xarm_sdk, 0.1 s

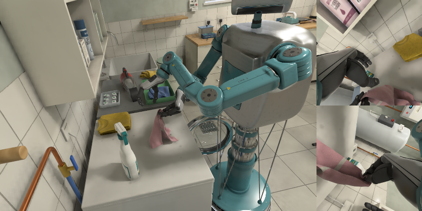R 492 55 1042, 93 0 -38, 0 100 0, 0, tips 13 42 125, 22 47 124, 4 48 126. L 546 -11 1084, 17 4 -98, -95 -25 -18, 50, tips 15 -14 124, 21 -79 125, 4 -79 125. Base. Camera 584 782 1555, -9 -84 -53, -98 17 -10
right.set_servo_cartesian([491.9, 54.7, 1041.8, 179.7, 68.0, 179.7])
right.set_gripper_position(0)
right.move_thumb(13.1, 41.9, 124.6)
right.move_index(21.7, 46.7, 124.5)
right.move_middle(3.7, 48.4, 125.8)
left.set_servo_cartesian([546.2, -11.4, 1083.8, -169.8, -0.1, -75.1])
left.set_gripper_position(443)
left.move_thumb(15.1, -14.2, 124.4)
left.move_index(21.1, -79.2, 125.4)
left.move_middle(4.3, -79.2, 125.2)
base.move(0.0, 0.0, 0.0)

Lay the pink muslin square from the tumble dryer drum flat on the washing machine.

right.move_thumb(19.4, 75.1, 107.0)
right.move_index(18.3, 27.2, 113.6)
right.move_middle(5.0, 35.4, 118.2)
left.set_gripper_position(447)
left.move_thumb(15.1, -13.7, 124.4)
left.move_index(20.9, -79.5, 125.2)
left.move_middle(4.6, -79.9, 125.5)
